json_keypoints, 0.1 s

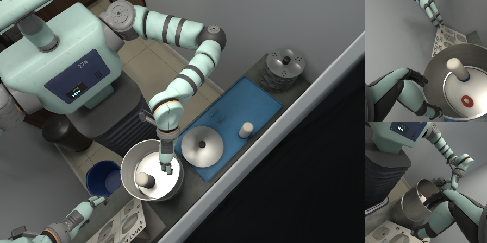R 429 -219 379, 0 0 -100, -17 99 0, 54, tips 13 6 104, 18 72 106, 3 72 105. L 456 34 339, 1 0 -100, -70 72 0, 60, tips 13 -3 105, 18 -76 106, 3 -76 105. Base. Camera 611 15 989, -31 20 -93, 68 73 -7
{"right": {"points": [428.9, -219.7, 498.7, 435.4, -255.6, 378.6, 422.9, -183.2, 378.8], "thumb": [12.5, 6.2, 104.2], "index": [18.2, 72.3, 105.9], "middle": [3.2, 72.4, 105.4]}, "left": {"points": [455.0, 33.8, 459.4, 428.1, 63.2, 339.3, 483.8, 5.7, 339.5], "thumb": [12.5, -2.9, 104.6], "index": [17.6, -75.6, 105.6], "middle": [3.3, -75.6, 105.3]}, "base": [0.0, 0.0, 0.000]}

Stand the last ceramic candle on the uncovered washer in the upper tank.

{"right": {"points": [429.3, -216.2, 497.2, 434.8, -252.5, 377.1, 424.1, -179.2, 377.3], "thumb": [12.6, 5.9, 104.2], "index": [18.1, 72.5, 105.9], "middle": [3.3, 72.6, 105.5]}, "left": {"points": [469.2, 84.4, 457.0, 442.1, 114.9, 337.2, 496.1, 55.1, 336.8], "thumb": [12.5, -2.6, 104.6], "index": [17.6, -75.8, 105.6], "middle": [3.3, -75.8, 105.3]}, "base": [0.0, 0.1, 0.000]}
